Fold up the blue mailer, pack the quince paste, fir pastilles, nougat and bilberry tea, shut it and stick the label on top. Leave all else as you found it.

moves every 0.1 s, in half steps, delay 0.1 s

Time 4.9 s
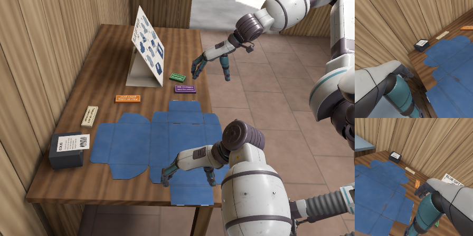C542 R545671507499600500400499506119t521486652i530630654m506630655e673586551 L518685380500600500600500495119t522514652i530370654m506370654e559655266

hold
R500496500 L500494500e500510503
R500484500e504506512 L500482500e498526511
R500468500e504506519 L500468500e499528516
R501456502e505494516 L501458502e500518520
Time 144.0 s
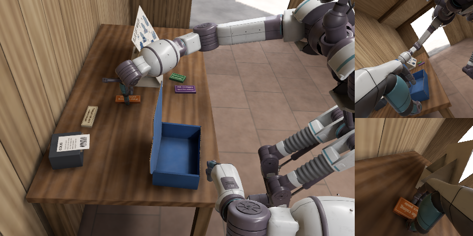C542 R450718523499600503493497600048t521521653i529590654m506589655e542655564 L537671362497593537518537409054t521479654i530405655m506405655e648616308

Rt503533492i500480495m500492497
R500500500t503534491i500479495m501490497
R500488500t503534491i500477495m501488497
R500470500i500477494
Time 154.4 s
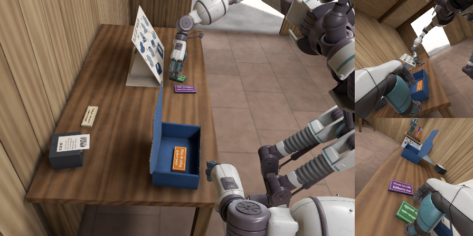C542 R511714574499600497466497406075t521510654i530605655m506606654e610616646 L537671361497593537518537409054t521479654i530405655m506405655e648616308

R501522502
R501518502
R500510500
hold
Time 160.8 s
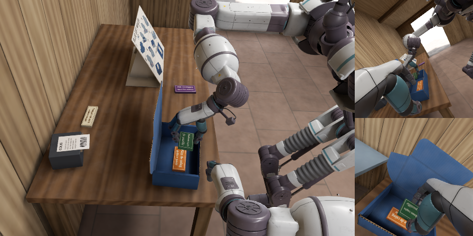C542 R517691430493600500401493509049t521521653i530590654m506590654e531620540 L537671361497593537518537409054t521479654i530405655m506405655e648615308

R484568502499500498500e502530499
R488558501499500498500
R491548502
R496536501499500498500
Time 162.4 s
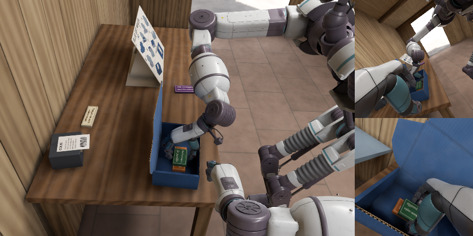C542 R513714430496600500400496509061t521516653i530597655m506597654e532632539 L537671362497593537518537409054t521479654i530405655m506405655e648615308

Rt501498500i500504500m500504500
hold
Rt500501500
Rt500501500
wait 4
R500498503
hold
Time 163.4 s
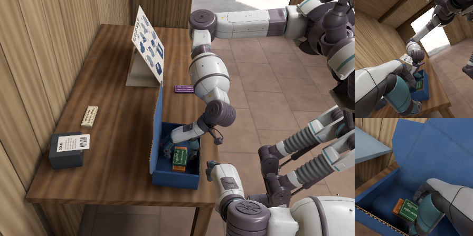C542 R513714430496600500400496509069t521513653i530603655m506603654e532632539 L537671362497593537518537409054t521479654i530405655m506405655e648615308

hold
hold
R503472500501500502500
R507442500501500504500
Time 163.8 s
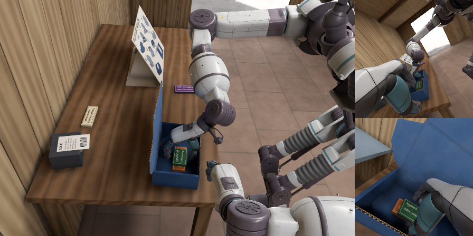C542 R513714431496600500400496509069t521513653i530603655m506603654e532632540 L537671362497593537518537409054t521479654i530405655m506405655e648615308

R513414500501500504500e495450504
R519406508t500502500i500498500m500498500e496442508
R519414536501498502500t500504500m500499500e500446540
R516440568500496500500t500510500i500493500m500497500e506462575
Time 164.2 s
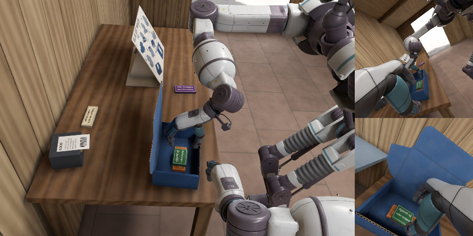C542 R516695432493600500401493509068t521514653i530602655m506602654e532622541 L537671361497593537518537409054t521479654i530405655m506405655e648615308

R509470596500494497500t500502500i500499500m500499500e514476602
R506492608500494497500t500498500e521486614
R506502611500494497500e528488614
R504500609502494496500e535488614
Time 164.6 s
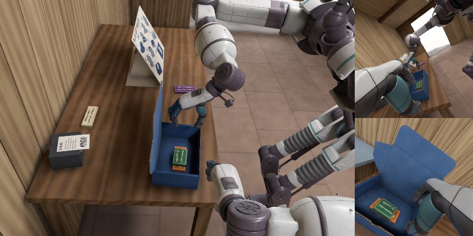C542 R518689453494600500400494505063t521517653i530600655m506600655e534616561 L537671362497593537518537409054t521479654i530405655m506405655e648615308

R506498608500494497500e544492619
R506500608500494497500e552492619
R503502610500494497500e559488616
R496500608500494497500e567490612
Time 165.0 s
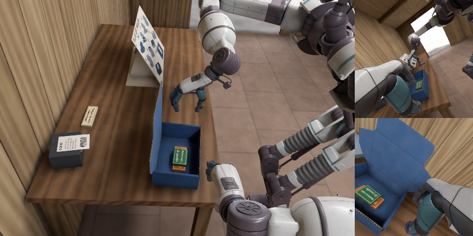C542 R519689476495600500400495500065t521516653i530600655m506601655e544614587 L537671361496593537518537409054t521479654i530405655m506405655e648615308

R480500603500496497500e570494607
R459502596500496497500e568496591
R435504576e550496560
R415502556e530494533
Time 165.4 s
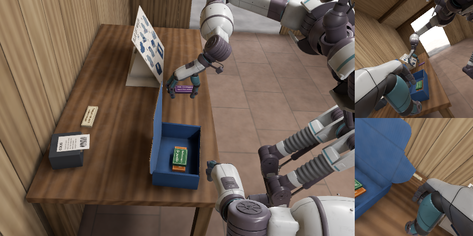C542 R513689498496600500400496496065t521516653i530600655m506600655e559613610 L537671362496593537518537409054t521479654i530405655m506405655e648615308

R399502536e508496507
R393502520500502500500e490498487
R391504512e480500477
R390504507e474500469
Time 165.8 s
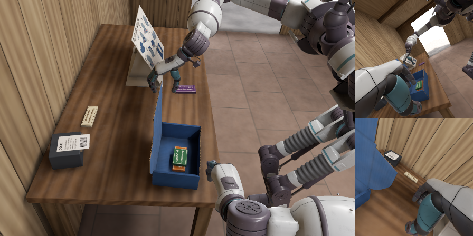C542 R491690505497600500400497497065t521516653i530600655m506601655e561612613 L537671362497593537518537409054t521479654i530405655m506405655e648615308

R391502502500502503500e471502464
R392500496e467506460
R391504492500502503500e464506452
R392504486e461506444
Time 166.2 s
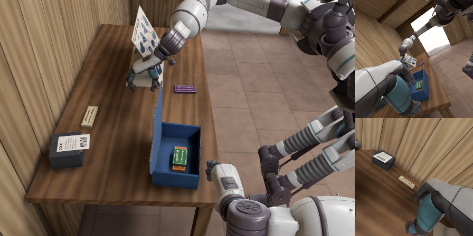C542 R468691506498600500400498498065t521516653i530600655m506601655e555612605 L537671362497593537518537409054t521479654i530405655m506405655e648616308

R392500476500502503500e458506434
R396508471e456510425
R395504464500502503500e456512418
R397506460e457518412
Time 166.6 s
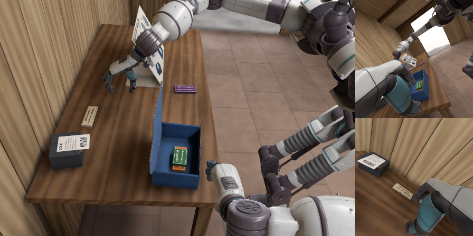C542 R444691501498600500400498499065t521516653i530600655m506601655e546613591 L537671362497593537518537409054t521479654i530405655m506405655e648615308

R399506456e460518407
R400502453501502504500e463516398
R401504452e466522388
R408506454e473526388
